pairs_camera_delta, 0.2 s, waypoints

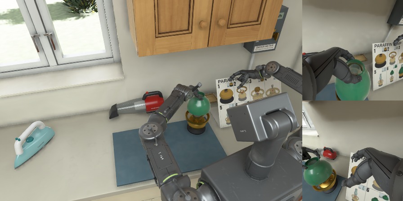R 458 -96 1227, -64 69 33, -25 -60 76, 67, tips 12 0 104, 20 79 106, 5 79 105, -8 34 55, -18 33 50. L 261 -28 1223, 72 43 54, 22 60 -77, 50, tips 13 -9 104, 20 -72 105, 5 -72 105, -9 -36 47, -18 -35 43. Base. Camera 1030, -5 -77 -63

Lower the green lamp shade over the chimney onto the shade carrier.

R: position x=+0 y=+0 z=-1 thumb thumb_x=+0 thumb_y=+0 thumb_z=+0 index index_x=+0 index_y=+0 index_z=+0 middle middle_x=+0 middle_y=+1 middle_z=+0 ring ring_x=+0 ring_y=+0 ring_z=+0 little little_x=+0 little_y=+0 little_z=+0 | L: position x=+2 y=+33 z=+28 rotation rx=-0.9 ry=+0.0 rz=+0.0 grip=-15 thumb thumb_x=+0 thumb_y=-21 thumb_z=-3 index index_x=-1 index_y=+11 index_z=-1 middle middle_x=+0 middle_y=+11 middle_z=-2 ring ring_x=+0 ring_y=+0 ring_z=+0 little little_x=+1 little_y=+1 little_z=+1 | base forward=+0 left=+0 turn_left=+0.0
